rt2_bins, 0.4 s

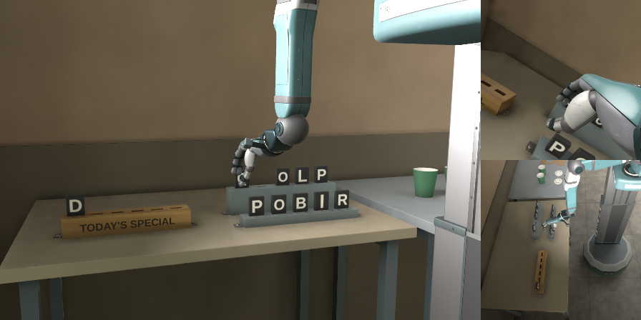R 220 -557 936, 26 -38 -89, 0 -92 39, 42, tips 15 18 125, 21 75 125, 4 75 125. Base. Camera 568 586 1153, -29 -95 -14, -96 29 0

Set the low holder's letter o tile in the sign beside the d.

0 128 128 128 128 128 128 144 128 128 128 128 128 128 128 128 128 62 128 128
